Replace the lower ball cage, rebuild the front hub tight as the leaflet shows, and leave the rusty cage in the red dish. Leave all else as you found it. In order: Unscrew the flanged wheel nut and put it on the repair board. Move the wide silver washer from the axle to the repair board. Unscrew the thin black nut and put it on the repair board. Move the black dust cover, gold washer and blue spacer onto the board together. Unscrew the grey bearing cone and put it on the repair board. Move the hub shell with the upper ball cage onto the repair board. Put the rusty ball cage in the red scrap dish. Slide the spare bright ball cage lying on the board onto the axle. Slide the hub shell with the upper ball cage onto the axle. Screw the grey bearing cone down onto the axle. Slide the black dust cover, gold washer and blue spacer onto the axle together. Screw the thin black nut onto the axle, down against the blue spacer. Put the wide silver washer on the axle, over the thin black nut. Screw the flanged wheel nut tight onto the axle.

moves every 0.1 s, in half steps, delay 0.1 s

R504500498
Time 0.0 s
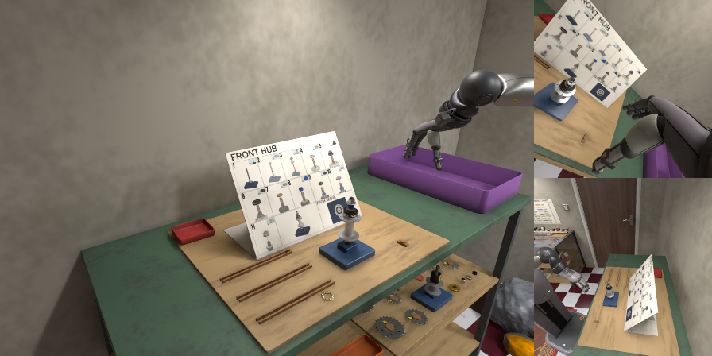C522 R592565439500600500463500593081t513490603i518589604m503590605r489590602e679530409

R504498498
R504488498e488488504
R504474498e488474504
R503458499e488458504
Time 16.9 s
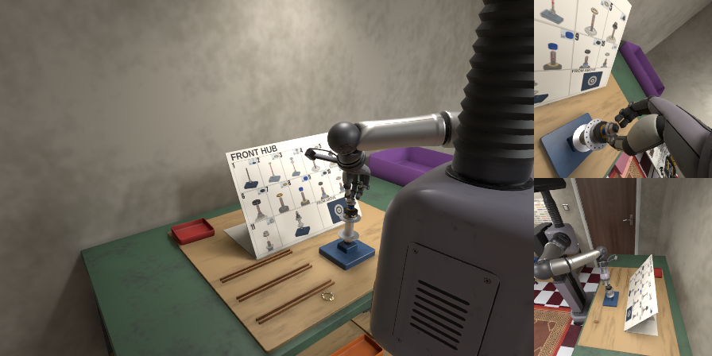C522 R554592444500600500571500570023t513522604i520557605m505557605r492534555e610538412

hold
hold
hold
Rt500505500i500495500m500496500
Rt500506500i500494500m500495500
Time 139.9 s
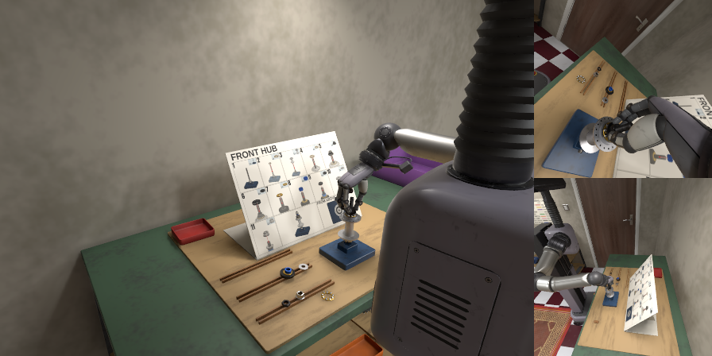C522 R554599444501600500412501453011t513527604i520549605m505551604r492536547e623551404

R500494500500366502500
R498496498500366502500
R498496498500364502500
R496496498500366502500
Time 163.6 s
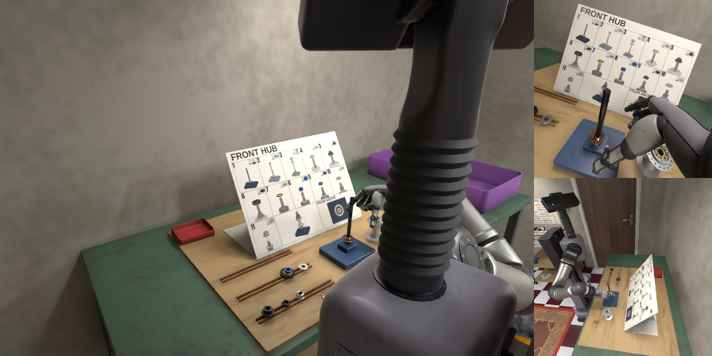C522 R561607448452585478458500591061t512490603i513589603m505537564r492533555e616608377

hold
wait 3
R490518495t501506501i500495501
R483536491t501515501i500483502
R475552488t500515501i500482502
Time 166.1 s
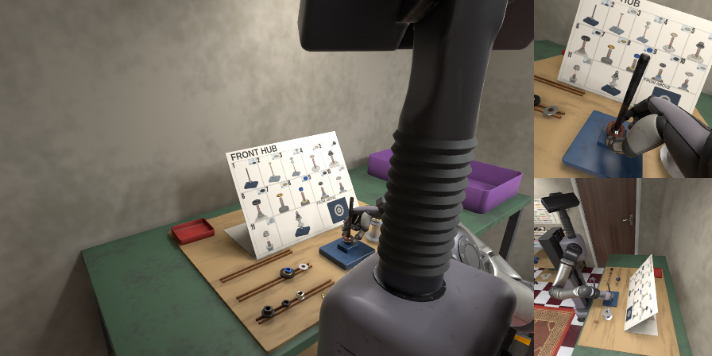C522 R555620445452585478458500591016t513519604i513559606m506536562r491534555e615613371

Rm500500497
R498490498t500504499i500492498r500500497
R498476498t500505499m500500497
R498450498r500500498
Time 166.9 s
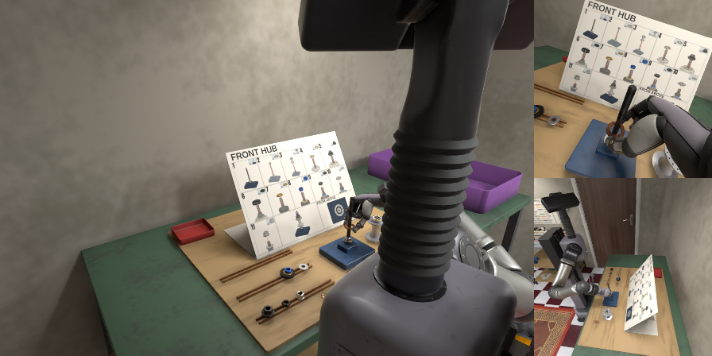C522 R555607445452585478459500591015t513519604i512557605m506536557r491534551e616608377

R498386498e499450554
R498398498
R496420498
R479446491500502500500
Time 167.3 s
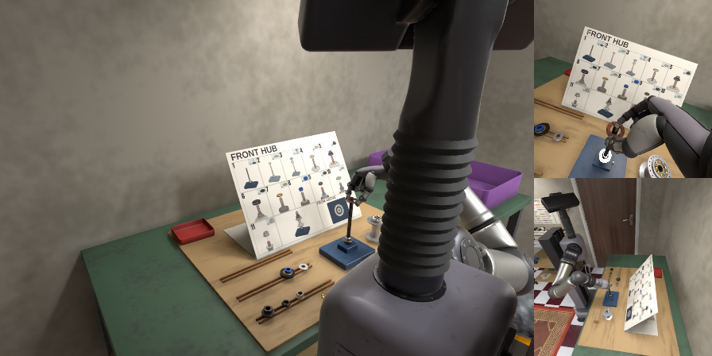C522 R555589445452585478459500591016t513519604i512557605m506537555r491535550e616600385

R446468474500504498500
R412482458500506496500
R389488447502508494500
R377488444502508496500
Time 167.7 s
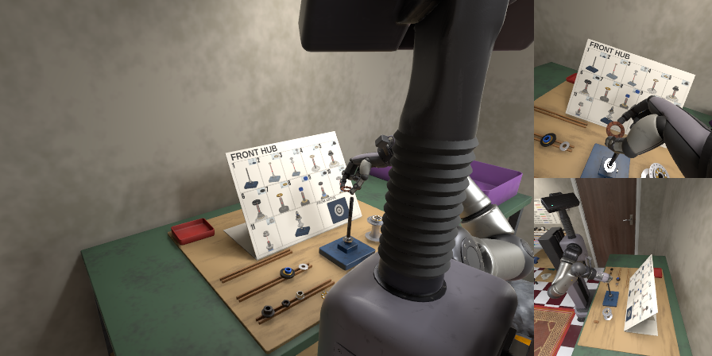C522 R546583441452586480461500592016t513519604i512557605m506537555r491535550e616595389

R371488448502508496500
R366490459502510496500
R363492473502510494500
R362494491502512494500
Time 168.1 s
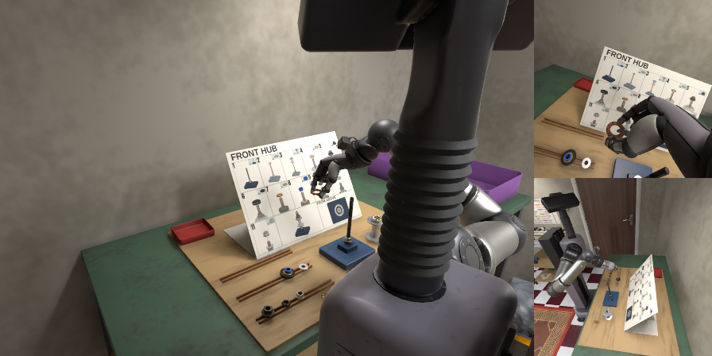C522 R525581433454587483466500594016t513519604i513557605m506537555r491535550e612582398

R361496507502512494500
R360498521502512496500
R362498527502512496500
R362500531502512494500
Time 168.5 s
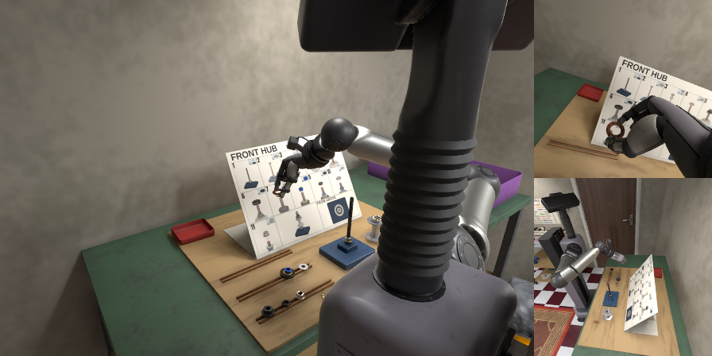C522 R502581434457589487472500596016t513519604i513557605m506537555r491535550e597560409

R364500531502512494500
R365506536502512494500
R369516542502512494500
R381534550502512496500
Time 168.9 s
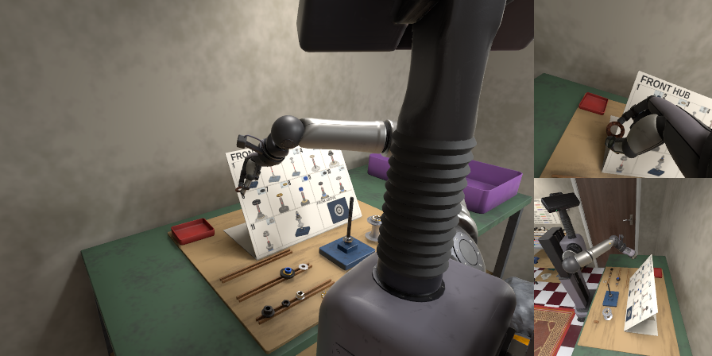C522 R479582440460591491479501598016t513519604i513557605m506537555r491535550e574546413

R396554561502510496500
R411572570502508496500
R425584575502508498500
R433590578502508498500
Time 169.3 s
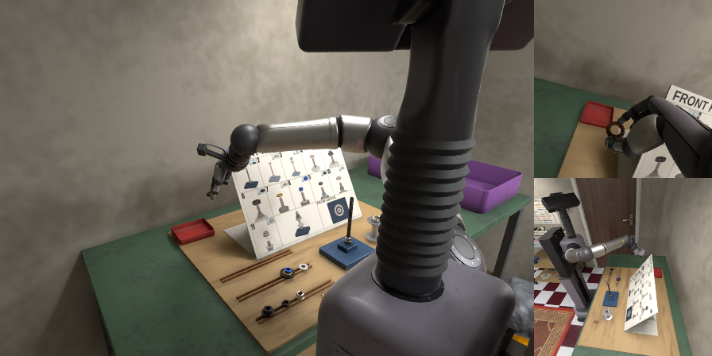C522 R462592450462592493484501599016t513519604i513557605m506537555r491535550e554546415

R439592578502508498500e408558504
R441594578504508496500e402572500
R443596579
R454594565502506498500
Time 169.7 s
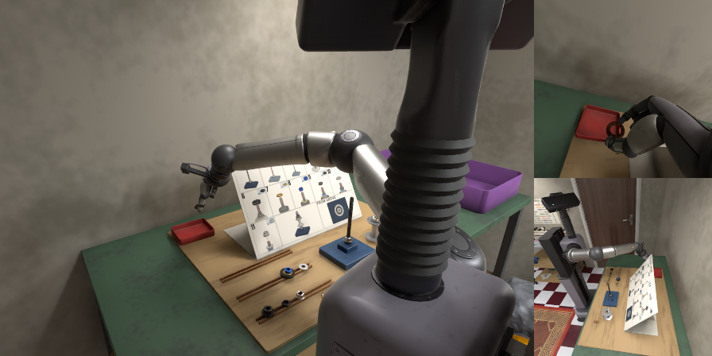C522 R451607463464593495488501599016t513519604i513557605m506537555r491535550e538557415

R469586544
R487566521
R497538510
hold
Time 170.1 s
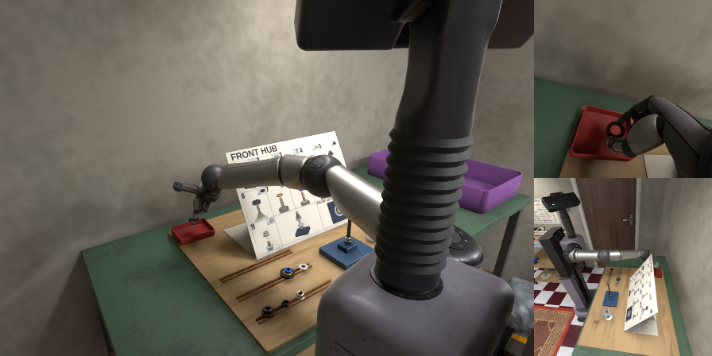C522 R445622470464593495490501599016t513519604i513557605m506537555r491535550e529566413

R502502500
R502498498502500500500
hold
hold
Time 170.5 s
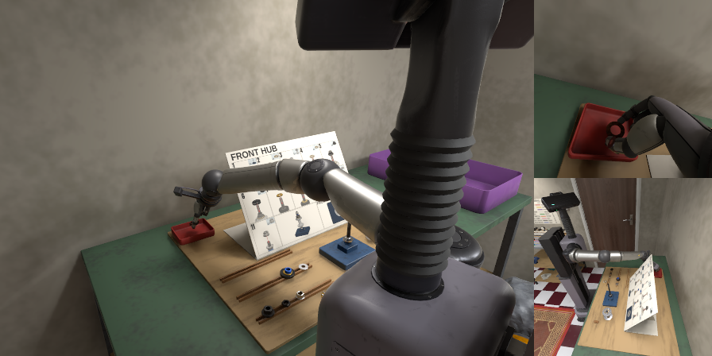C522 R446623471464593496490500600016t513519604i513557605m506537555r491535550e529567413

R500498498
hold
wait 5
R502496496
hold
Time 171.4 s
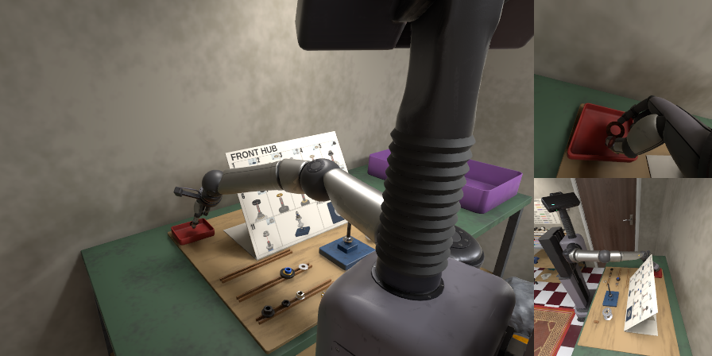C522 R446623471464593496490500600016t513519604i513557605m506537555r491535550e529567413

hold
hold
hold
R496510496
R494524496
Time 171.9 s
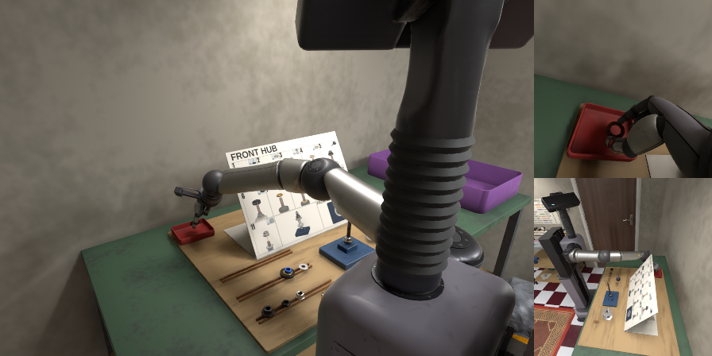C522 R446623471464593497490500600016t513519604i513557605m506537555r491535550e529567413

R494536496
R496538498
R498532498
R500522496
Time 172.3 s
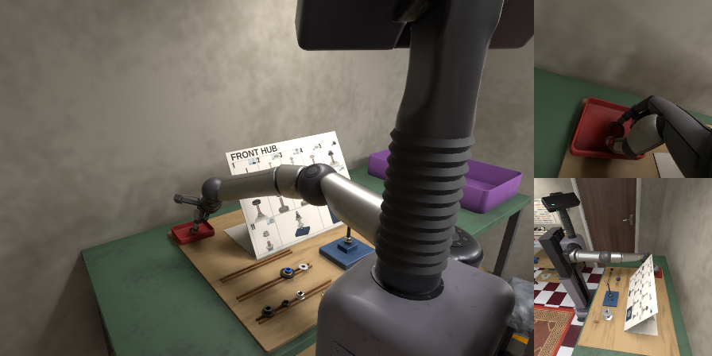C522 R445629471464593496490500600016t513519604i513557605m506537555r491535550e527570412

R500514496
R500508496
hold
hold
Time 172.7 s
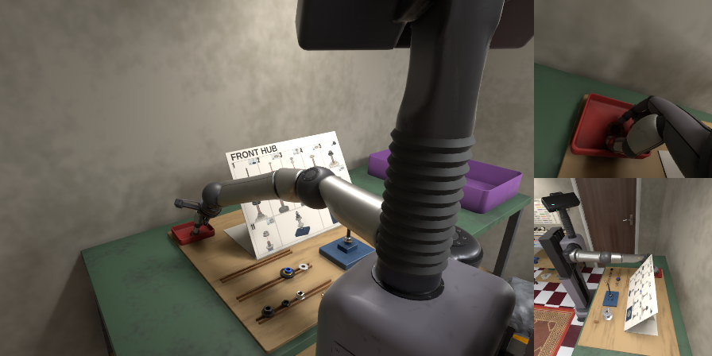C522 R445631471464593497490500600016t513519604i513557605m506537555r491535550e527571412

Rt500504499i500496499
Rt500501500i500499500
Rt500499500i500501500
R500498498t500497500i500502500
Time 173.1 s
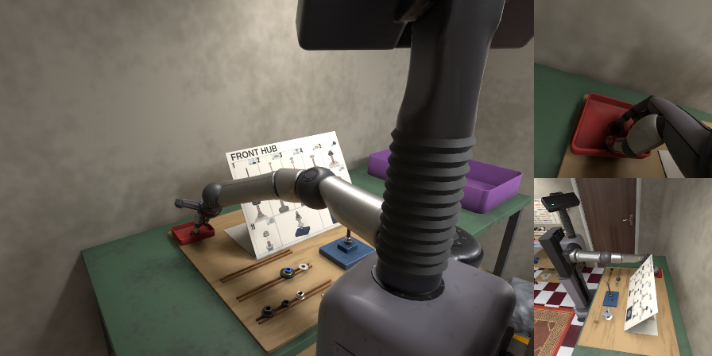C522 R445631471464593496490500600016t513518604i512558605m506537555r491535550e527571412

R500474498t500496500i500503500
R501450492500498498500i500503500
R508438466500488498500i500504500m500500501r500500501e541458517
R518444433500476498500t499500500m500499504r500499503
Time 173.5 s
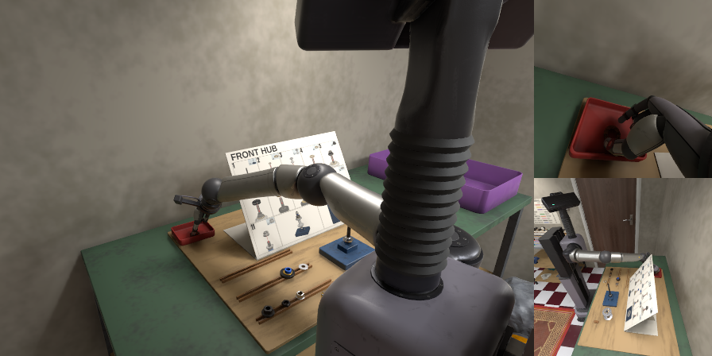C522 R445626469465594496488500599022t513515604i512561605m506537556r491535550e529567413

R524452403502462498500m500500505r500499504
R529454388502456498500m499500505r500499504
R534456378500452498500r500500503
R540458376500448498500
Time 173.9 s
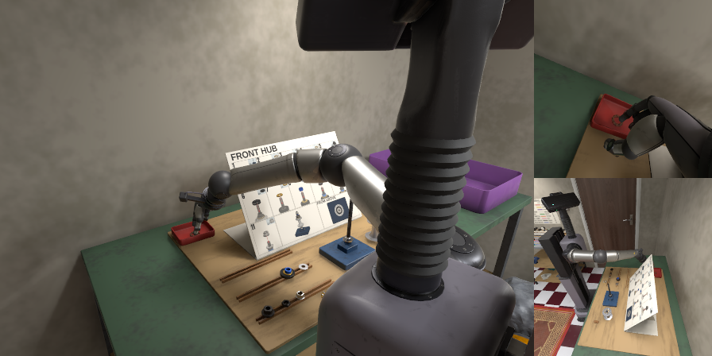C522 R450618452467594489466499594022t512515604i512563605m505537561r491534554e543557416

R552464379500444496500m500500501e594474510
R563470386500440496500
R579478395500436496500
R590486404502434498500
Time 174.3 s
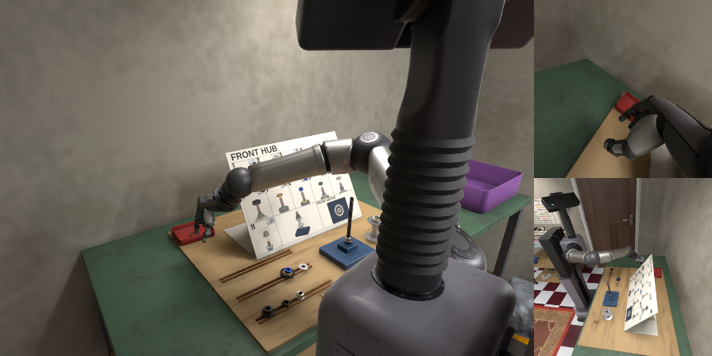C522 R460613433474595480437499578022t512515604i512563605m505537562r491534555e559554418

R598492410502432498500
R602498414502432498500e613536491
R604498416502432498500
R605500419502432498500
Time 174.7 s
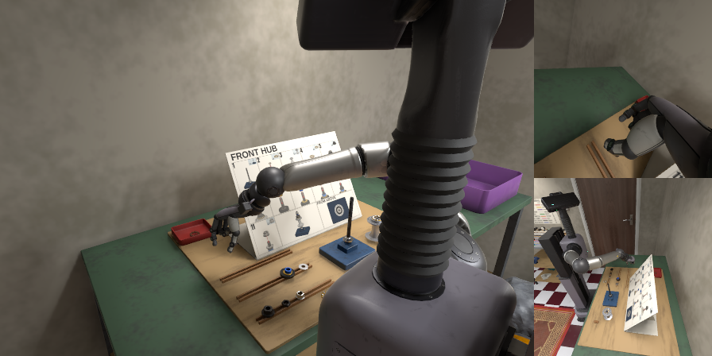C522 R477612419484595474413499549022t512515604i512563605m505537562r491534555e579558417

R607500421502432498500
R609504425502430496500
R614510439502432498500
R619516454502436498500
